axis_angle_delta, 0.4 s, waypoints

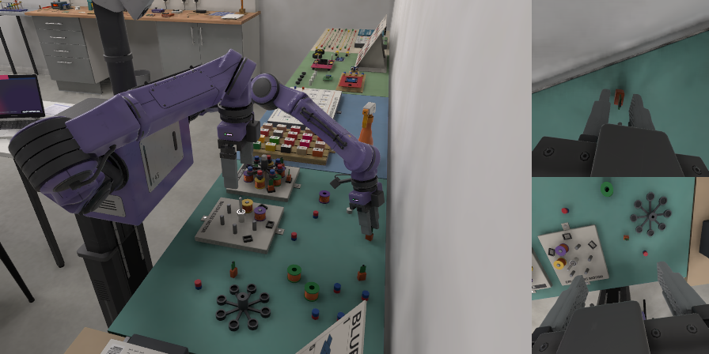R 390 -130 309, 0 0 -100, 0 -100 0, 94. L 692 84 43, 24 -14 -96, -50 -87 0, 28. Base. Camera 638 -798 732, -23 82 -53, 96 27 -1

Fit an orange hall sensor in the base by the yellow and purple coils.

right position: 0.0 0.0 0.0
left position: 0.0 0.0 -1.7
base: 0.0 0.0 0.0
